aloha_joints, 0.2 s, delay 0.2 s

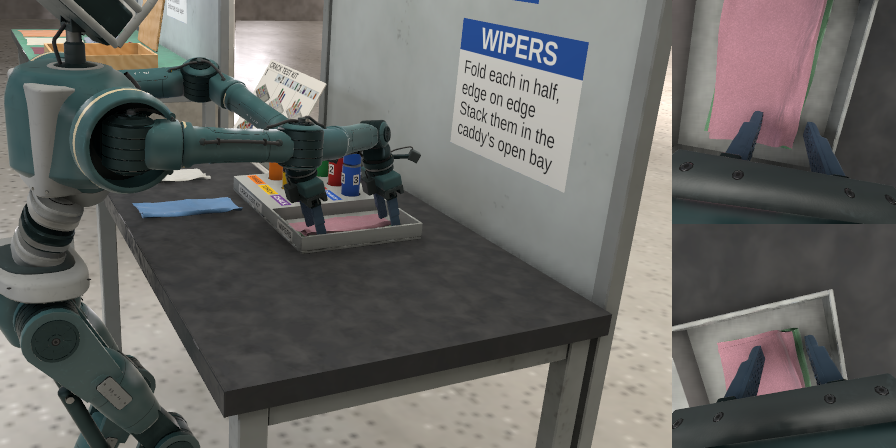R joints 87 15 -95 45 -98 71 -140, 679 -161 899, 27 -3 -96, -13 -99 -1, 50. L joints 97 -12 -110 68 -92 68 -107, 496 -134 899, 28 -3 -96, -14 -99 -1, 50. Torso joints 376. Base. Camera -378 -1491 1500, 53 77 -35, 84 -55 5
[1.688, -0.201, -1.915, 1.182, -1.603, 1.191, -1.861, 0.46, 1.512, 0.253, -1.655, 0.779, -1.716, 1.239, -2.442, 0.45, 0.376, 0.000, 0.000, 0.000]

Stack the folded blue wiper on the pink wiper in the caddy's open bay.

[1.706, -0.197, -1.902, 1.189, -1.592, 1.206, -1.865, 0.46, 1.528, 0.257, -1.651, 0.789, -1.711, 1.256, -2.440, 0.45, 0.376, 0.000, 0.000, 0.000]
